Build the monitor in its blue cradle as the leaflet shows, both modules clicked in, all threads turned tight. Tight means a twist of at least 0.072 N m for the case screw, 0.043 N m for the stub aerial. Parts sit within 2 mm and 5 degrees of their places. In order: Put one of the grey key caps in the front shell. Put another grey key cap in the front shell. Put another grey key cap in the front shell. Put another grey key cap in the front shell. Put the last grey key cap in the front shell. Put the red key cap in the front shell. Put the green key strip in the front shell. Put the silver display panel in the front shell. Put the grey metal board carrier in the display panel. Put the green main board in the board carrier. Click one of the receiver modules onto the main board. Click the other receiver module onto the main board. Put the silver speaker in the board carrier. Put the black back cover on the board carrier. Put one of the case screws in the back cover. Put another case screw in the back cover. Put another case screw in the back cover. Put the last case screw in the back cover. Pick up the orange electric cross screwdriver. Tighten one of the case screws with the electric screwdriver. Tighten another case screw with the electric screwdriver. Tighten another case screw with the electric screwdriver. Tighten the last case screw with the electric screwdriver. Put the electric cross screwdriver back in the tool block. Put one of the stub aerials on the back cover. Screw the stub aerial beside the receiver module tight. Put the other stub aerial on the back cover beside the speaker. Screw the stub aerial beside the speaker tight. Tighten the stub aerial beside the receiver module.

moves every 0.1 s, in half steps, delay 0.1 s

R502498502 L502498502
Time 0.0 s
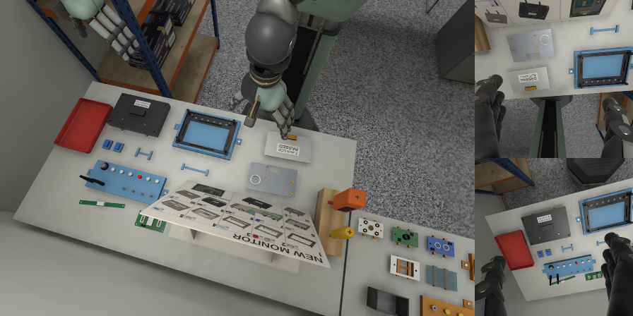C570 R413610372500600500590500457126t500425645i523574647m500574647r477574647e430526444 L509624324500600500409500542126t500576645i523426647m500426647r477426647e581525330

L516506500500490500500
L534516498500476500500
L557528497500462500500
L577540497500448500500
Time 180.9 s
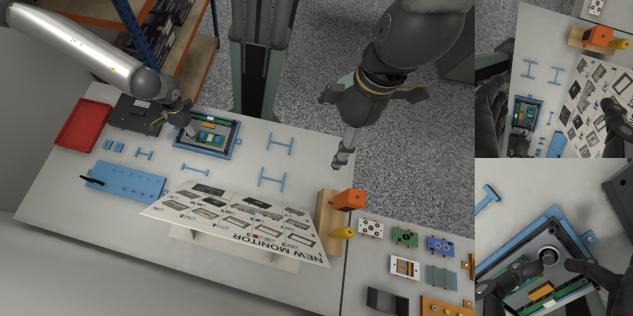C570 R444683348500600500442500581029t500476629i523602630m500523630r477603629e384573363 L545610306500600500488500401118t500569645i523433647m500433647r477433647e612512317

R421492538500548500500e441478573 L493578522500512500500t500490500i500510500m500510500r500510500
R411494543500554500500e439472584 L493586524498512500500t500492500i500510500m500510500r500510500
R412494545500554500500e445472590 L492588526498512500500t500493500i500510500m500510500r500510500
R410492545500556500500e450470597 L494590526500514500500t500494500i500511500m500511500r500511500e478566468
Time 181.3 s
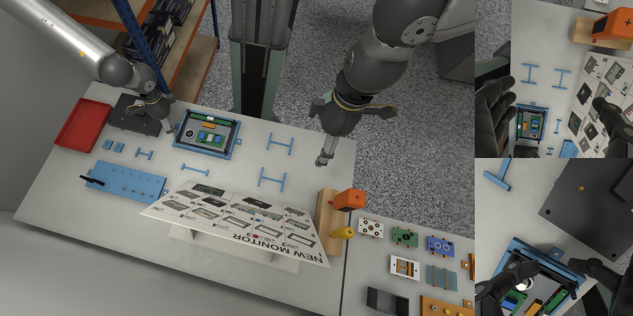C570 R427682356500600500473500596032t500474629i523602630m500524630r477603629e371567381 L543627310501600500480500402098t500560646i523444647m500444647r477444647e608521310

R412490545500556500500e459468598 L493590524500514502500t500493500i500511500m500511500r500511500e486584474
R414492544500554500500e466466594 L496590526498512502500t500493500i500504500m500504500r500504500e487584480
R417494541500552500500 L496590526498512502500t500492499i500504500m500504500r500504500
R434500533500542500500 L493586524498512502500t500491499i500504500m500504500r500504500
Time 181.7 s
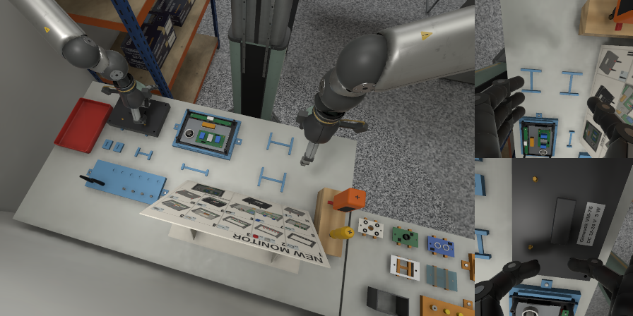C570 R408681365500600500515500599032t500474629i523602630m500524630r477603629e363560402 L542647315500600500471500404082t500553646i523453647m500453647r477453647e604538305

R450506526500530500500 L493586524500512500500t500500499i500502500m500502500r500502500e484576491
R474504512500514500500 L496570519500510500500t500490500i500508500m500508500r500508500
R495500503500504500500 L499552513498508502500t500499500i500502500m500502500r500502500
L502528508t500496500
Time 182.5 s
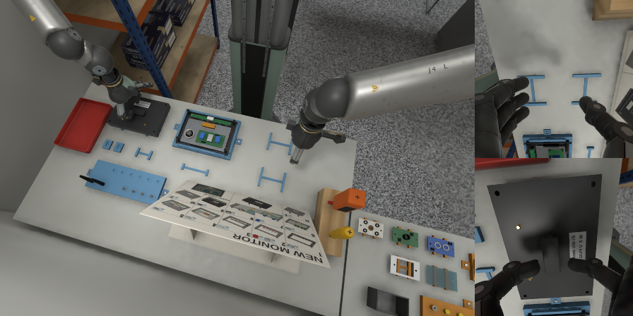C570 R401682369500600500529500596032t500474629i523602630m500524630r477603629e362558408 L540664319500600500463500407068t500544645i523458647m500458647r477458647e601552304

hold
hold
R504498501
R504498501
hold
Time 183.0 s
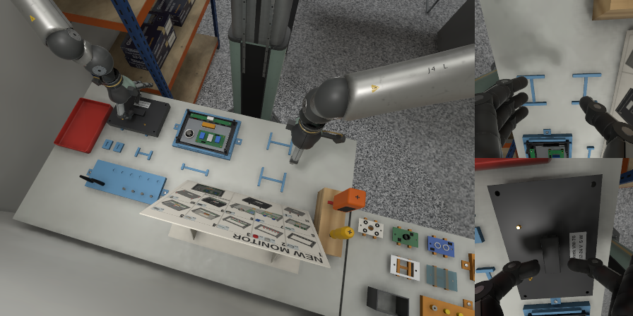C570 R401682368500600500528500596032t500474629i523602630m500524630r477603629e362558408 L541664319500600500463500407069t500544645i523458647m500458647r477457647e601552304

hold
R502512498
R501526496
R500526498
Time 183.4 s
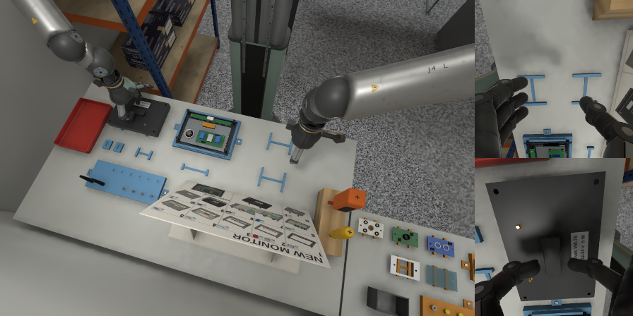C570 R401685368500600500528500596032t500474629i523602630m500524630r477603629e363560406 L541664319500600500463500407069t500544645i523457647m500457647r477457647e601552304

R500518502
R502510502
hold
hold
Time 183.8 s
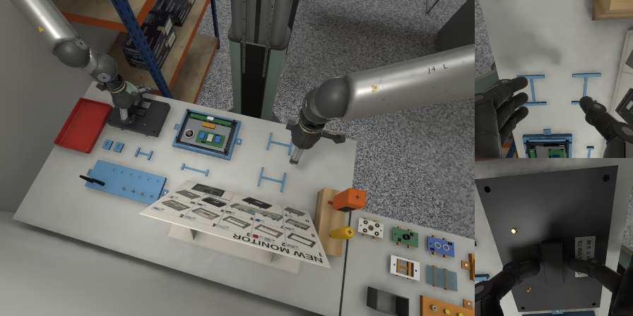C570 R401688368500600500528500596032t500474629i523602630m500524631r477603629e363561405 L541664319500600500463500407069t500544645i523457647m500457647r477457647e601552304

hold
R500498502t500505500m500497500
Rt500506500m500495500
Rm500495500
Rm500495500
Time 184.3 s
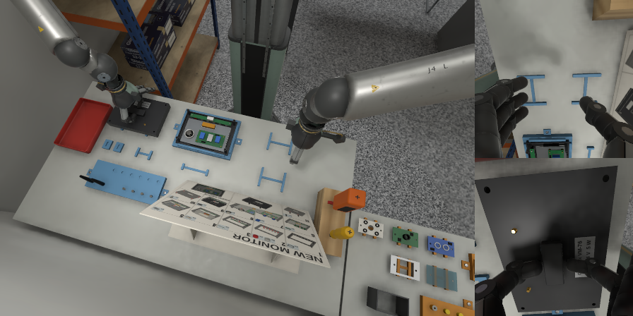C570 R401687368500600500528500596023t500479629i523602630m500520630r477603629e363561405 L541664319500600500463500407069t500544645i523457647m500457647r477457647e601552304

Rt500497500m500495500
Rt500498500m500499500
Rt500505497i500499501m500490495r500497503
Rt500513493i500496504m500481488r500495504
Rt500517490i500493506m500475482r500494505
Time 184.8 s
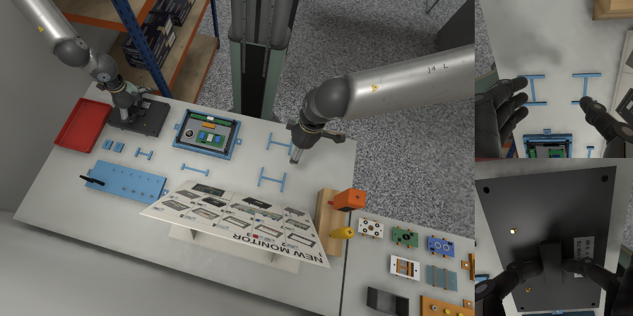C570 R401688368500600500528500596019t500479628i523601631m500516629r477600631e363561405 L541664319500600500463500407069t500544645i523457647m500457647r477457647e601552304

Ri500493506m500477484r500494505
Rt500517491i500493505m500474483r500494505
Ri500494505r500493505
Ri500495503r500493505
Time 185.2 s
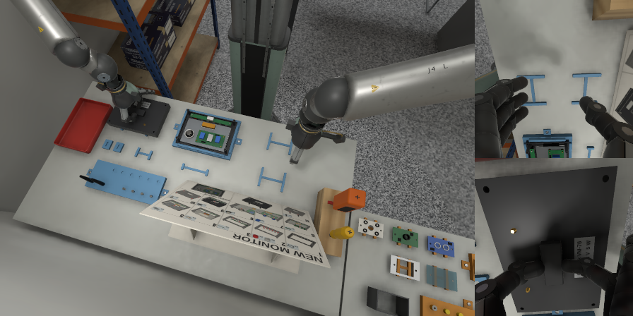C570 R401687368500600500528500596018t500480628i523592638m500516630r477593637e363561405 L541664319500600500463500407069t500544645i523457647m500457647r477457647e601552304

Ri500494504r500493504
Rt500517490i500495503r500493504
Ri500512491r500513490
Ri500512491
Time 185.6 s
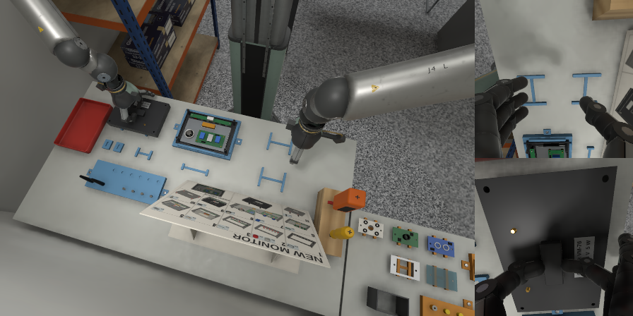C570 R401687368500600500528500596018t500480628i523594637m500516630r477593636e363561405 L541664319500600500463500407069t500544645i523457647m500457647r477457647e601552304

Ri500511491r500515489
Ri500507493
hold
hold
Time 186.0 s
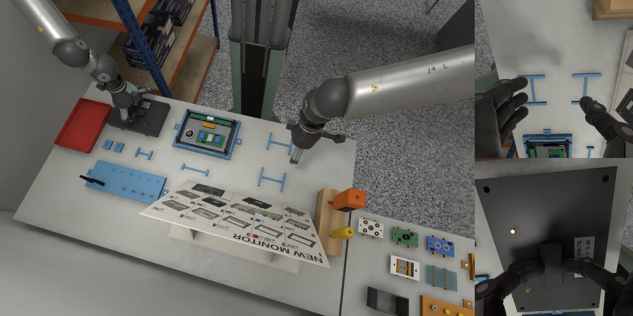C570 R401687368500600500528500596018t500480628i523602629m500516630r477604628e363561405 L541664319500600500463500407069t500544645i523457647m500457647r477457647e601552304

Ri500502499
hold
hold
hold
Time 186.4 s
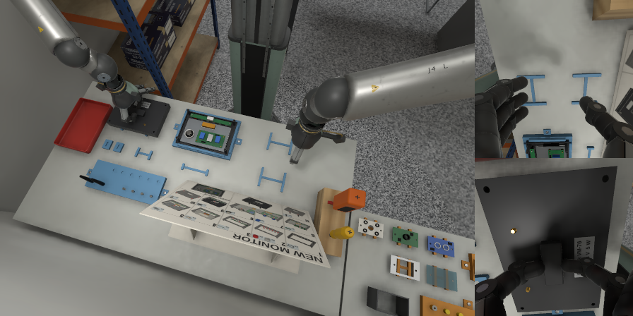C570 R401687368500600500528500596018t500480628i523604628m500516630r477604628e363561405 L541664319500600500463500407069t500544645i523457647m500457647r477457647e601552304

R500490502
R500482502
R502470502
R504460501
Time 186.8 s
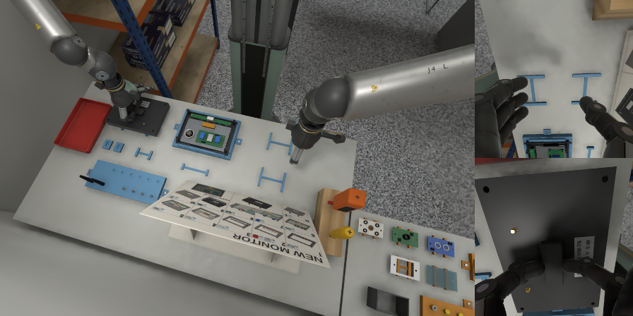C570 R401684368500600500528500596018t500480628i523604628m500516630r477604628e363560407 L540664319500600500463500407069t500544645i523457647m500457647r477457647e601552304

R506448499
R518440496
R548454487
R577474478e509512430
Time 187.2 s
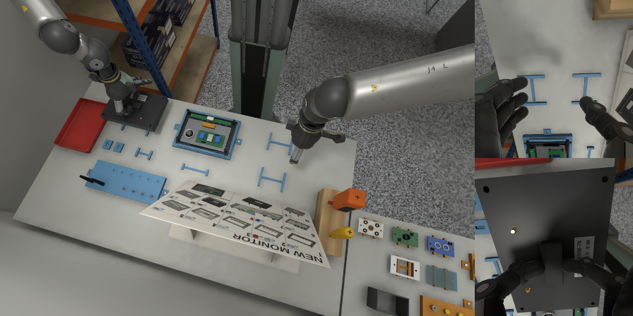C570 R406673366500600500529500596018t500480628i523604628m500516630r477604628e362557408 L540664319500600500463500407069t500544645i523457647m500457647r477457647e601552304

R592488471
R594494471
R595498474
R597498474
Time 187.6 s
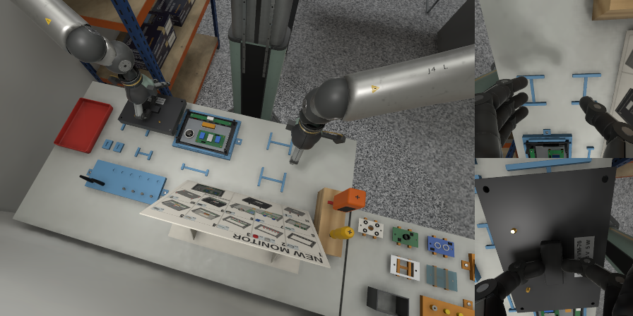C570 R426672360500600500528500596018t500480628i523604628m500516630r477604628e367563387 L541664319500600500463500407069t500544645i523457647m500457647r477457647e601552304

R595498474500500498500
R595498474
R596498472e568526403
R594498473
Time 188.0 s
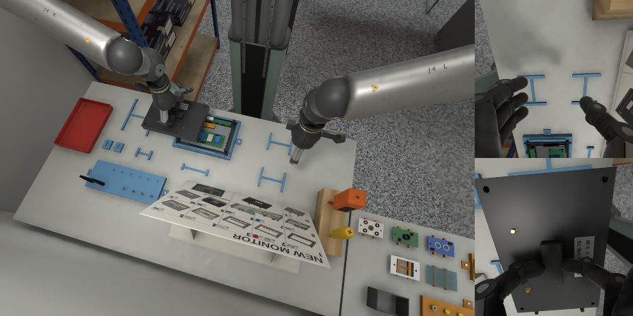C570 R447672353501600500529500596018t500480628i523604628m500516630r477604628e380570366 L541664319500600500463500407069t500544645i523457647m500457647r477457647e601552304

R590500473
R585504477
R562516484
R534528494
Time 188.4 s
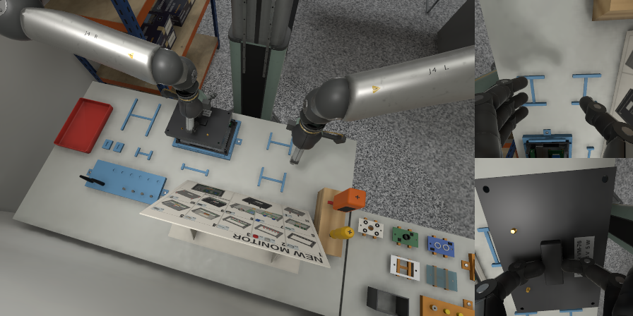C570 R465675347500600500529500596018t500480628i523604628m500516630r477604628e396576352 L541664319500600500463500407069t500544645i523457647m500457647r477457647e601552304

R510520500
hold
R498498502
hold
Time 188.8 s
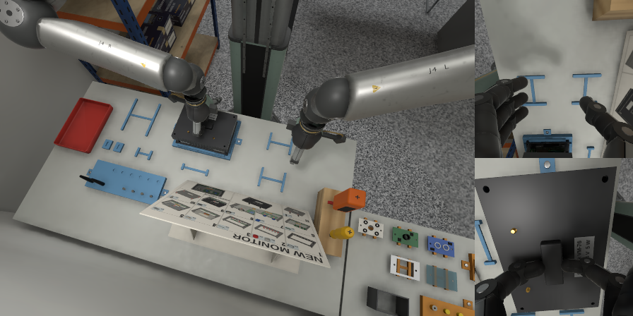C570 R466677347500600500528500596018t500480628i523604628m500516630r477604628e398578352 L541664319500600500463500407069t500544645i523457647m500457647r477457647e601552304

R500498502500502500500
hold
R500504502
R501516504502498498500
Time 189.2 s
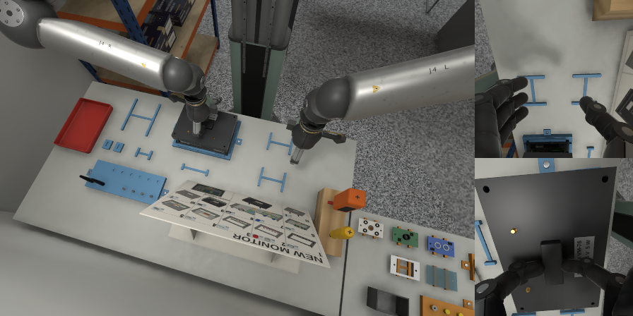C570 R466678347500600500529500596018t500480628i523604628m500516630r477604628e398579352 L541664319500600500463500407069t500544645i523457647m500457647r477457647e601552304

R501522504503498497500
R498520502
R500514502
R500510502
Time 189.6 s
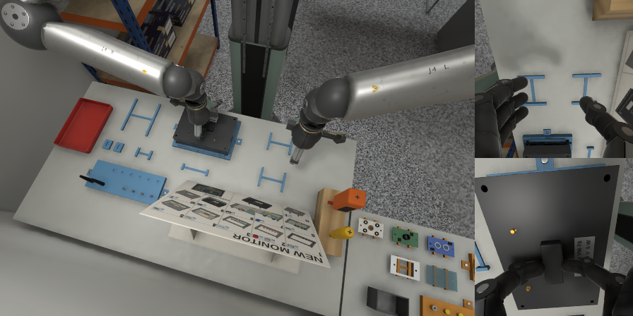C570 R466682347502600502528498596018t500480628i523604628m500516630r477604628e398581354 L541664319500600500463500407069t500544645i523457647m500457647r477457647e601552304

R500508502
R500508502
hold
hold
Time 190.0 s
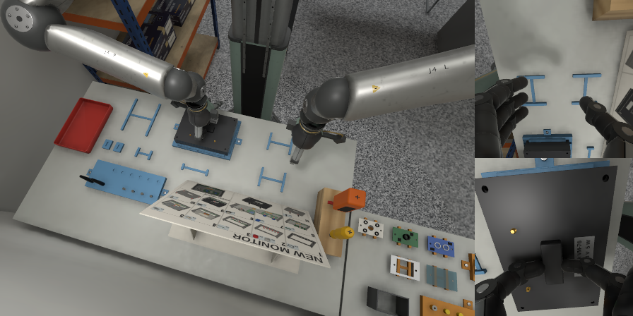C570 R466684348502600501528498596018t500480628i523604628m500516630r477604628e398582354 L541664319500600500463500407069t500544645i523457647m500457647r477457647e601552304

R500500500
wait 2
R500496502
R498494502
R497496503500500498500
R497502503
